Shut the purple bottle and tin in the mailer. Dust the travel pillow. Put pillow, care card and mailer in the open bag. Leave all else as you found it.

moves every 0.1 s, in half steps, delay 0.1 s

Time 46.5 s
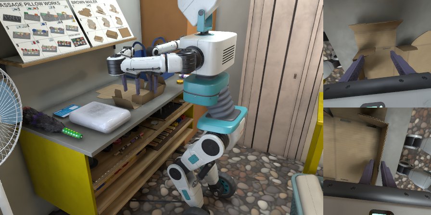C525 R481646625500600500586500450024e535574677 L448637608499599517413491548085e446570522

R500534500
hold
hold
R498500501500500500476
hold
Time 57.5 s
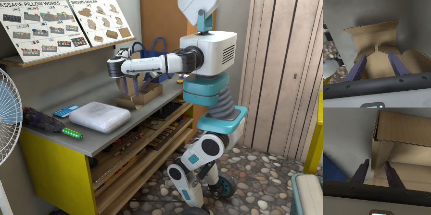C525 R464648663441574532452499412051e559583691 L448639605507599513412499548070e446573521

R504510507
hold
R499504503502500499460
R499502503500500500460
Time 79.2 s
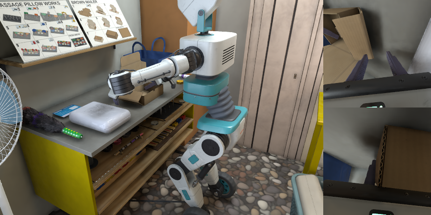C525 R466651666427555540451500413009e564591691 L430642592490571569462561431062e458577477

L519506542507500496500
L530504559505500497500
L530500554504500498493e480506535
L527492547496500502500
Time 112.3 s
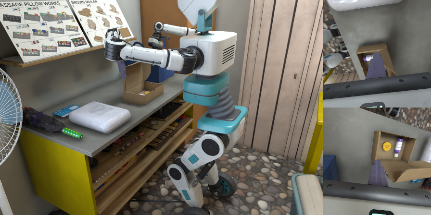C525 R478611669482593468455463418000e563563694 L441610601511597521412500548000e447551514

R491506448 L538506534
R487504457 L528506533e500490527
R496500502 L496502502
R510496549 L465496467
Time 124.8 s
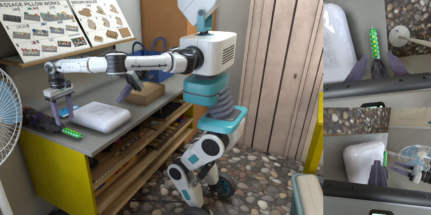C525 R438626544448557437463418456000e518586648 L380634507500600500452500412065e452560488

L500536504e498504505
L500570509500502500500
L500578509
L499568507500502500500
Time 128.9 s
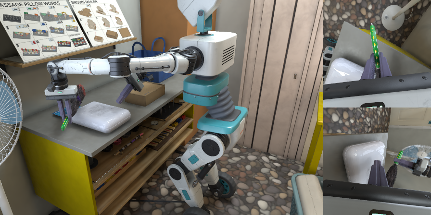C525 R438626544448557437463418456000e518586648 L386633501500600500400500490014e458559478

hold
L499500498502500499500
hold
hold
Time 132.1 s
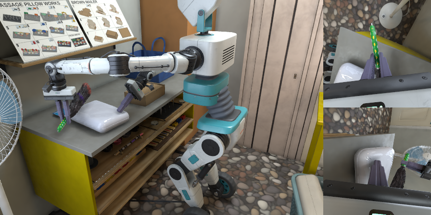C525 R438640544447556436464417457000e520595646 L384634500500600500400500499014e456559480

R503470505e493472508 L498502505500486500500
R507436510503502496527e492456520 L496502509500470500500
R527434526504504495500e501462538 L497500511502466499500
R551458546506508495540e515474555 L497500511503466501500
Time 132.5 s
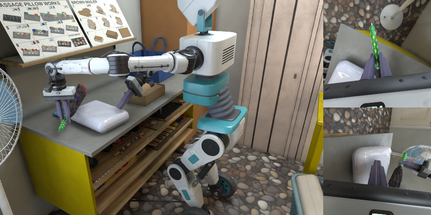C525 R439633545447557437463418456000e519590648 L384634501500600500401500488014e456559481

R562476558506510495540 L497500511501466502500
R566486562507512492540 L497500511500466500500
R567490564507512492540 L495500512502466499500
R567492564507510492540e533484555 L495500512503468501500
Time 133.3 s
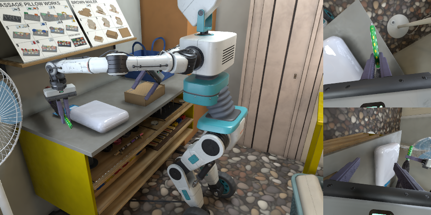C525 R466625570445568452449427455110e532584672 L382634506500600500421500439014e454559485

L496502509503468501500
L497504511503468501500
L495516512500468500500e492498515
L496536509500472500500
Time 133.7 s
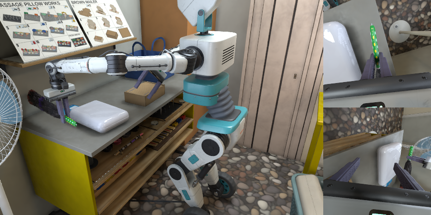C525 R468624572445569453447428455110e533584673 L381635508500600501439500421014e453560487

L497562506501484502500
L498578501501494502500
L500562500
L500536500
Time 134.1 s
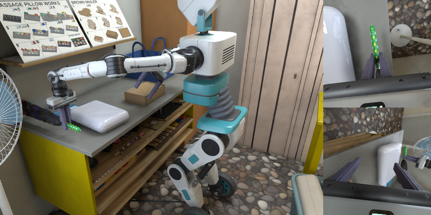C525 R468624572445569453447428455110e533584673 L381647509500600500451500413014e451564490

L498522501
L498522501500500500512
L500514500
hold
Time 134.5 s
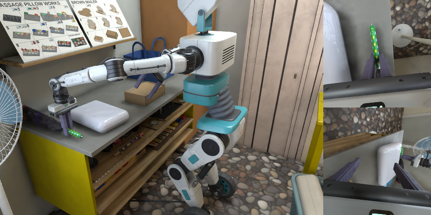C525 R468624572445569453447428455110e533584673 L381654509500600500451500413014e451567491

hold
hold
hold
L500500500500500500534
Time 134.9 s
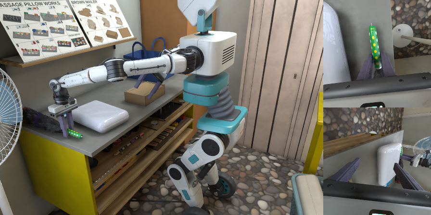C525 R468624572445569453447428455110e533584673 L381655509500600500451500413026e451567491

hold
hold
hold
L500494500
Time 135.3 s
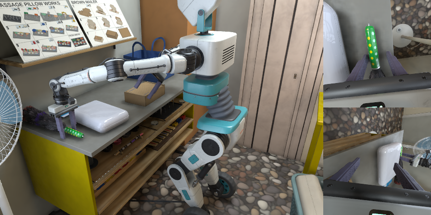C525 R468624572445569453447428455110e533584673 L381655509500600500451500413060e451567491

L500454500
L500412500500500500504
L503398510500504500500e508452489
L507406526500512500500
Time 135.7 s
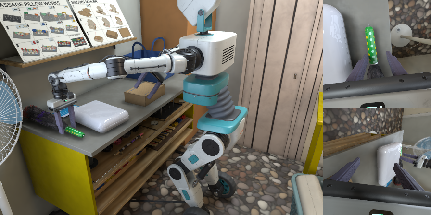C525 R468624572445569453447428455110e533584673 L381645509500600500451500413060e452563489

L515438551499522498500
L524474573499532498500
L526494585500536500500
L525500586500536500508
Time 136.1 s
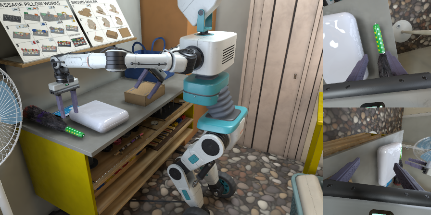C525 R468624572445569453447428455110e533583673 L384631520500600500437500422060e452557489

R500500500 L525502586500538500500e491488530
L527502587500538500500
L526500585502536499500
L526500585502536499500
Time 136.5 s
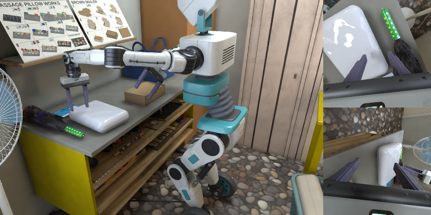C525 R468624572445569453447428455110e533584673 L390631539499600499418499443068e450555495

L524500585500536500500
L524500580500534500500
L514502549500522500503
L504500516
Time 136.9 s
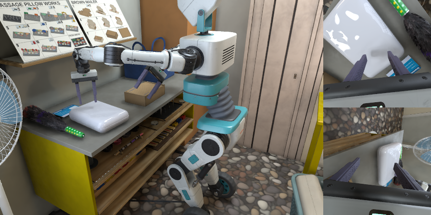C525 R468624572445569453447428455110e533584673 L396631557500600500406500467068e448555504

L500500500502500499500
hold
hold
hold
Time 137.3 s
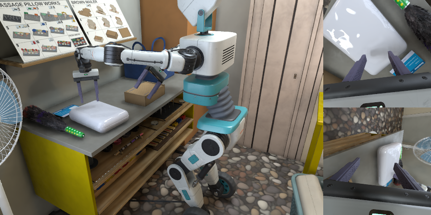C525 R468624572445569453447428455110e533584673 L396631559500600500404500470071e448555505

L496528497500496500500e498502505
L491552496
L495550498500498500500
L499534498500496500500
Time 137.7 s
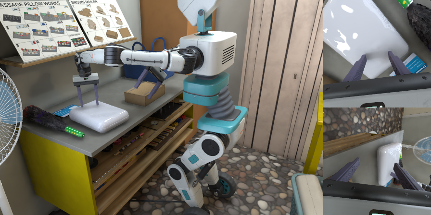C525 R468624572445569453447428455110e533584673 L395638559500600500405500469071e447556506

L501520493500484500497
L500518487500470500496
L502518481500462500509
L502516478497460499500
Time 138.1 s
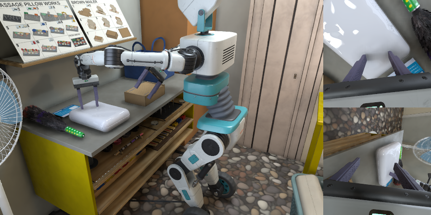C525 R468624572445569453447428455110e533584673 L395639558500600501411500455071e447558506

L501516477497462499500
L503516476497462499500
L507516474497460499500e506496481
L509516473497460499500e506494481
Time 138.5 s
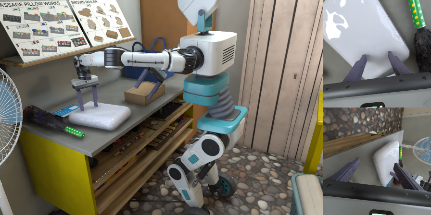C525 R468624572445569453447428455110e533584673 L395639554500600501427501431070e448558502

L509516473497462499500
L509516473497462499500
L510516472497462499500
R493502499 L512514471499462498500
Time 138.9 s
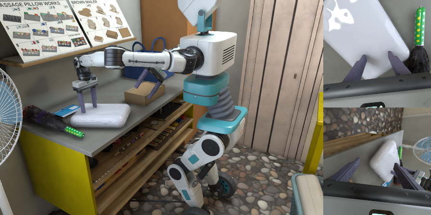C525 R468624572445569453447428455110e533584673 L397639549499600501449500414070e449557498

R460512496500498500500 L513514468499460498500
R427522493500494500500 L516516469497460499500
R410526492500494500500e472494467 L517516471496462497500
R409526493500494500500 L518514470496462497500
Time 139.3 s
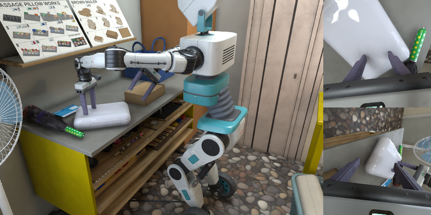C525 R457627571447569451449428453110e530584670 L399639544499600501476501403070e451557492

R410526492500492500500 L518514470497462499500
R417524491500492500500 L518514470499460498500e513498473
R448514495 L520514469498460496500e511494478
R481504498 L519514472498464496500e511500478
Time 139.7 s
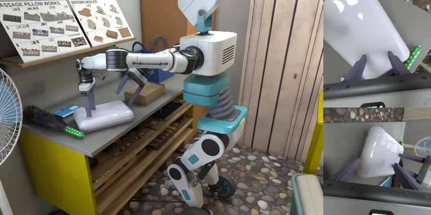C525 R439632570450570449451428451110e524584661 L403639539499600501504502400070e454556486

L515514481496478497500
hold
R498502501
R498502501 L503514494
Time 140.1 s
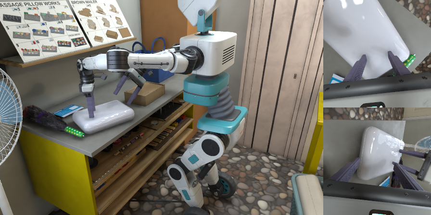C525 R438632570449569449451428451110e523584660 L404639537499600501517501401070e455556483

hold
hold
R497502499
R497504499
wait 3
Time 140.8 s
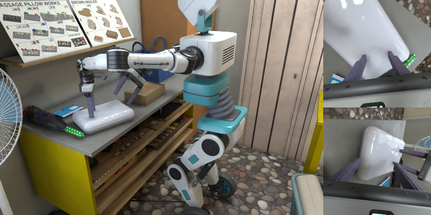C525 R438633570449569449451428451110e523584660 L404639537499600501517501401070e455556483

R494532485502512499500
R490560472503520496500
R490554472500516500500
R486532482497508504500
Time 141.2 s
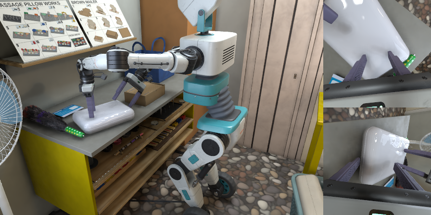C525 R437641566446570454446429455110e521587655 L404639537499600501517501401070e455556483

R479512482490504512500
R472498476485502519500
R467492476481500524500e512536494
R463492472479500524500
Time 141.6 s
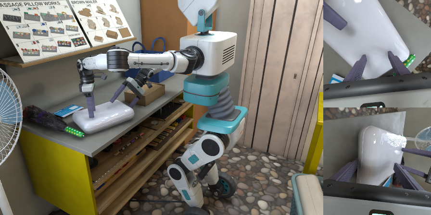C525 R433642562438561451452421462111e522594652 L404639537499600501517501401070e455556483

R464494469480500526500
R466494470480498526477
R480500483485498519500
R490508494490500512460 L503508496
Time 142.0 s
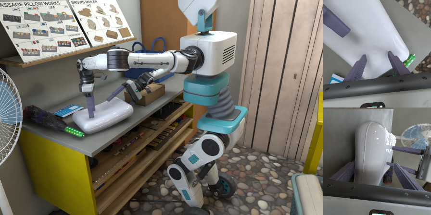C525 R427640557430544444466410472110e525602649 L404639537499600501518501402070e455556483

R496512497493500508460 L498476501499510498500
R499516498495500507460 L489442506501520497500
R503504501493502508460 L478428500504526498500
R506502508496502505490 L474434493508528498504
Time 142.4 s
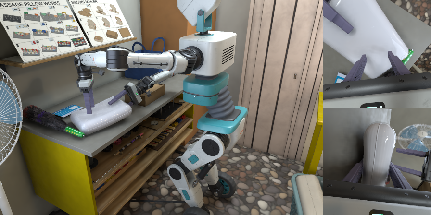C525 R427642557428538442471407476064e528608649 L403631537500600502508502400070e455554483

R505506506497500504490 L469450484512528498500
R505506504497500504490 L465460480512528498500
R504504503498500501490 L467464479512528498500
L468464478512528498508
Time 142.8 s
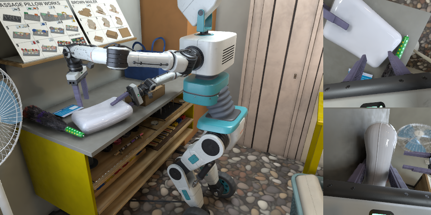C525 R428643558427534441474406479065e532612649 L396620534503599510486511402074e455553484

R498502501502500499490 L466464477514528497500
R501496502502500499490 L467464479514528497500
R508466507500500500490 L467464479512528498500
R514432513498500501490 L469466480511526499500
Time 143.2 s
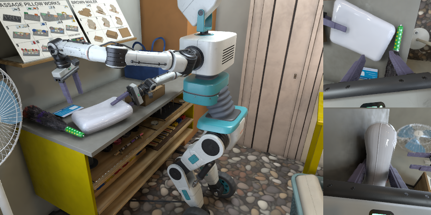C525 R429642559427534441474406479058e532612649 L388612529509598520466522408078e453552489

R519418515498500501490e497472538 L482480487507516501500
R519416515499500503490e497468538 L493494495503506501503
R518414513497500504490e499470532
R518422513497500504490
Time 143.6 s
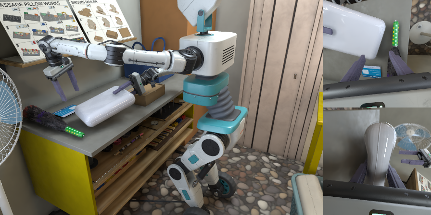C525 R433624562426532441475405480054e532607657 L385608527512596524457527414078e450552496

R511452508
hold
hold
R500498500498498501490
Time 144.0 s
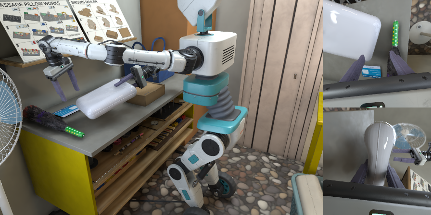C525 R435616563426532441475405480048e532603661 L385608527512596524457526414081e450552497

hold
R498500501498500501500
hold
hold
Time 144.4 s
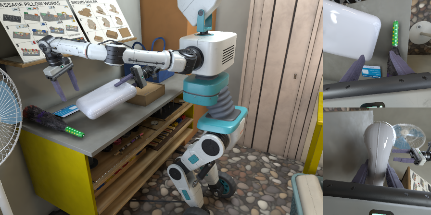C525 R434616563426531440475405480045e532603661 L385608527512597524457526413081e450552497

R502498499499500503504
hold
hold
hold
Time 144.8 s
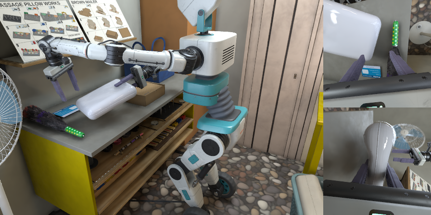C525 R435616563426531440476405480045e532604661 L385608527512596524457526413081e450552496

hold
hold
R501496502
hold
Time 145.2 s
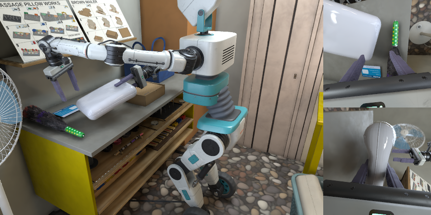C525 R435616563426531440476405480045e533604661 L385608527512596524457526413081e450552496

hold
hold
R504478538503498496500 L502502504498510505500
R511456578505494493500 L504506507497520511500e510490477
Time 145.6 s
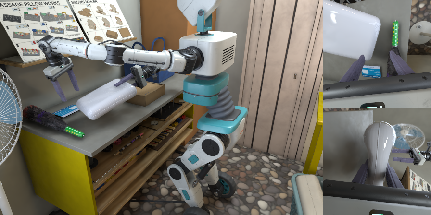C525 R435616564426531440476405480045e533603661 L385608527511597523456526414081e450552496

R513448595509492491500 L505504509496524513500
R514450592509490491500 L505506509496524513500
R511448591509492491500 L504508507496524513500
R512446593509494491500 L504506507496524513500
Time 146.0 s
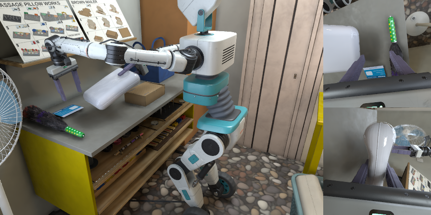C525 R438605585432541439470409472045e536581677 L386610529505598519439518423081e452551491

R514448592507492492500 L505504509496524513500
R513450590507492492500 L504506507497522511500
R515448589507492492500 L502506508497522511500
R519448589509494491500 L503506510496524513500
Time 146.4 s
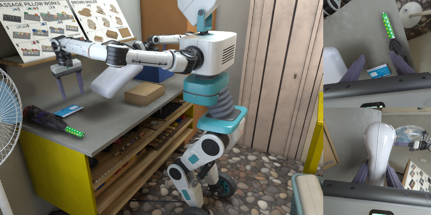C525 R441593605438549439466413465045e545568686 L387611530499599515425509434081e454551487

R526448588506500490500e532466519 L505504509496524513500
R532448587506508490500 L505504509498522513500
R540450585506514490500 L502504508498522513500
R547454582505520488500 L502506508496524513500
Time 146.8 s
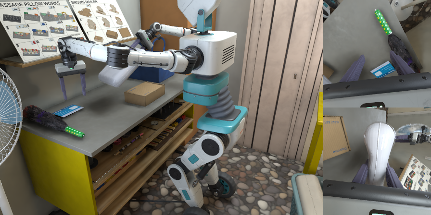C525 R447582625441557443458418461045e553562690 L387612532491599513414499449081e456552483

R557456574505528488500 L503506510495524512500
R561460565505534488500 L505504509497524511500
R562464558503534489500e569458511 L505504509498524513500
R561468552502534490500 L503506510496522513500e509502486
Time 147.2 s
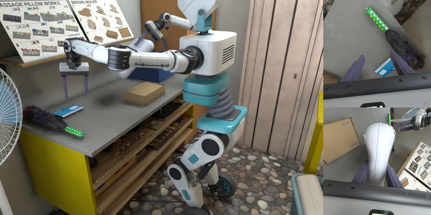C525 R460573640436565459443424469045e568554695 L388613534484598513407489466081e457553480

R560468550503536492500 L503506510496522513500e506498490
R562470549504536491500 L503504510498524513500
R562468549503534489500 L503504510497524511500
R562468549502534490500 L503506510495522512500
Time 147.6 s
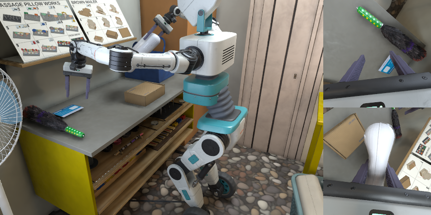C525 R474566651432570479431429484045e582547696 L389615537477596513404479483081e459553477

R563470551503536492500 L503506510496522513500
R564470554503536492500 L505504509496524513500
R564468563503536492500 L504504512498524513500
R566472574503534492500e539488493 L504506512498524513500
